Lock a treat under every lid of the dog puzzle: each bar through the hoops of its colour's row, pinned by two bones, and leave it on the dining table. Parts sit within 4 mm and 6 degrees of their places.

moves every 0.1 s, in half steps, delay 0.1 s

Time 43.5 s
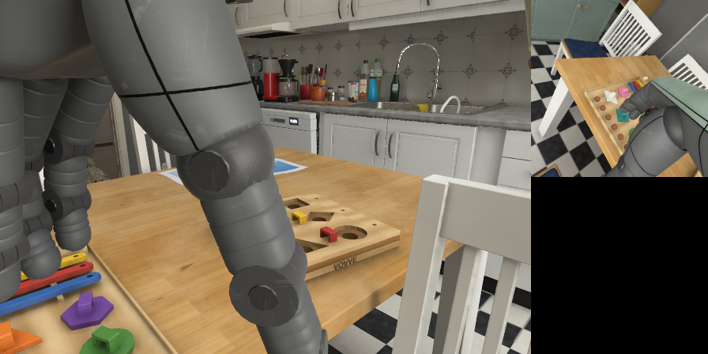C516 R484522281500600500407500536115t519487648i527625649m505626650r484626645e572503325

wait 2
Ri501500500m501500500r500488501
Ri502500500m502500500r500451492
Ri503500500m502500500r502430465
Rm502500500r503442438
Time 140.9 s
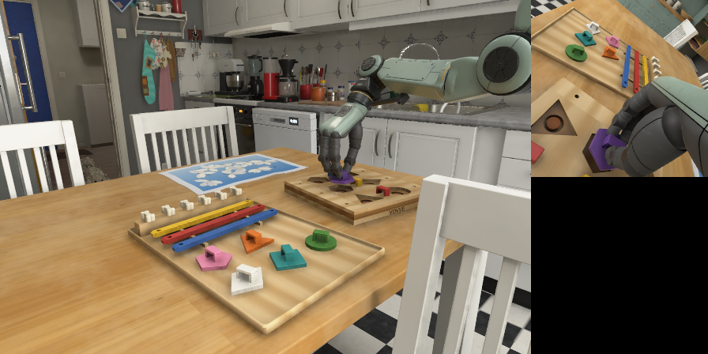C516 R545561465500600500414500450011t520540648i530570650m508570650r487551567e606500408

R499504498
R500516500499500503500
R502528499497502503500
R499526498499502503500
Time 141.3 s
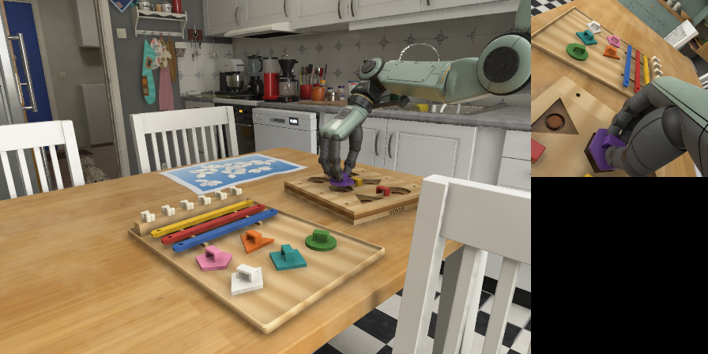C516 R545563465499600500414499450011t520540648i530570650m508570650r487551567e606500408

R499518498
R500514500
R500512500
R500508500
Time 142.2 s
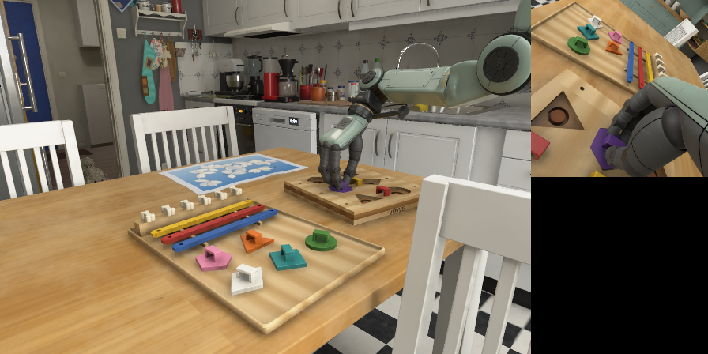C516 R545568465498600499413498450012t520539648i530570650m508570650r487551567e606500408

Rm500501500
Ri500501500m500501500
Rt500499500i500501500m500501500
Rt500497500i500503500m500503500
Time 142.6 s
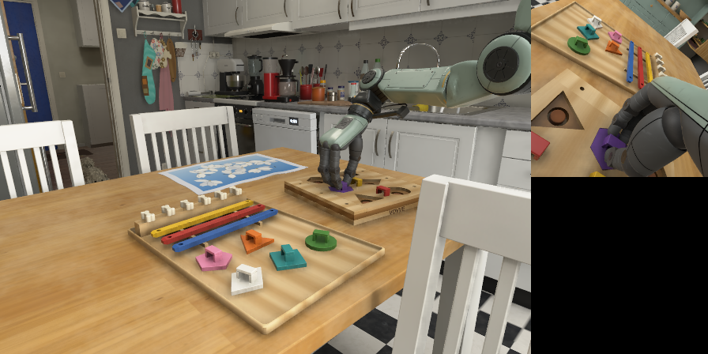C516 R545568465498600499413498450015t520538648i531572650m509572650r487551567e606500408

Rt500494500i500506500m500507500r500499503
Rt500496500r500497507
Rt500499500m500503500r500497508
R500496500r500499507
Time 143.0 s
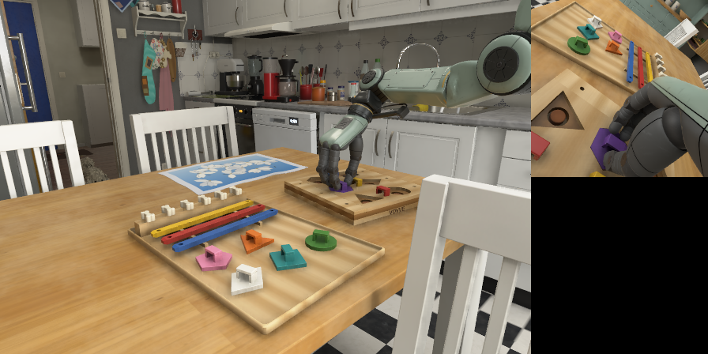C516 R545568465498600499413498450026t519533648i531578650m509578650r487548574e606500408

R499478498r500500505
R496460491500496500500
R485462459500486500500r500500502
R474474426500478500500
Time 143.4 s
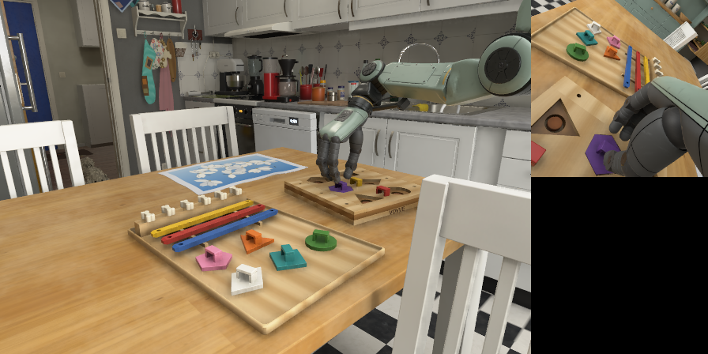C516 R545562463498600500415498448025t520534648i531578650m509578650r487548579e607501407

R470486411499474498500
R469494409499472498500
R467500410500472500500
R467500410498474501500
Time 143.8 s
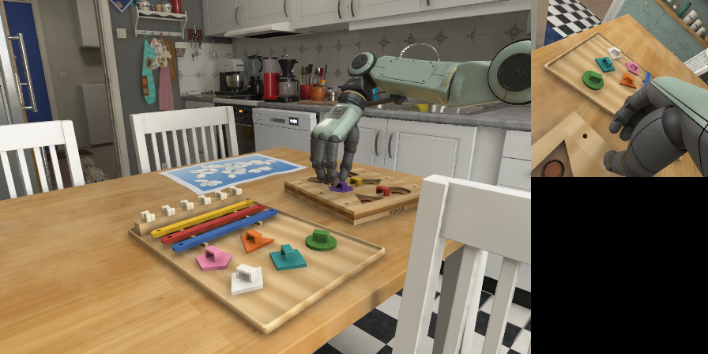C516 R538559444499600500427499432025t520534648i531578650m509578650r487548579e606503399

R466500408497474499500
R468502407499472498500
R468504407500472500500
R467506410498472501500
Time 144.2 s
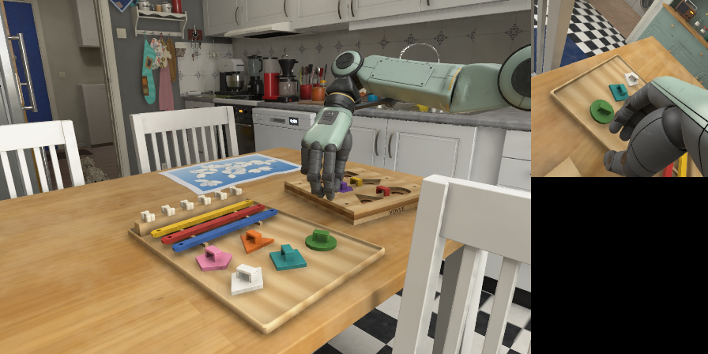C516 R531560423500600500443500418025t520534648i531578650m509578650r487548579e604505391

R470510417498474501500
R475516428498478501500
R481522449498486501500
R489524472500492500500
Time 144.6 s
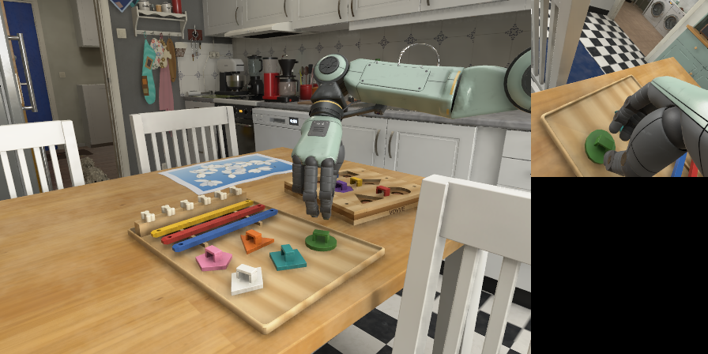C516 R524563406500600500459500409025t520534648i531578650m509578650r487548579e603505386

R495516489
hold
R500500500
hold
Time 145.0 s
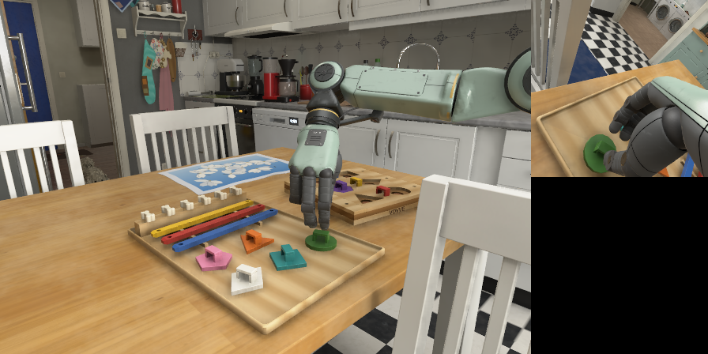C516 R523565403500600500461501408025t520534648i531578650m509578650r487548579e602505385

R500502500
R500512500500498500500
R500522500
R500524500500498500500
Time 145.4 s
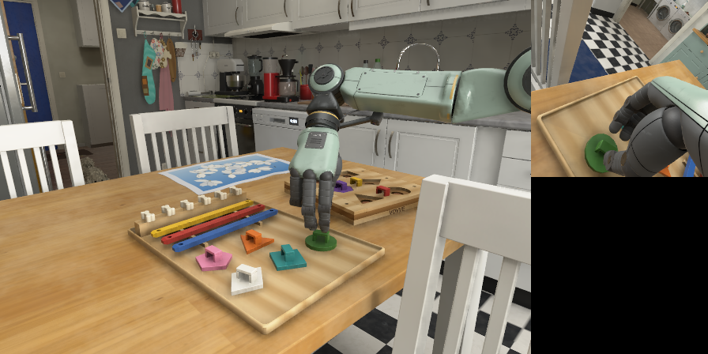C516 R523567403500600500462500408025t520534648i531578650m509578650r487548579e602505386

R500522500
R500520500
R500516500
R500508500
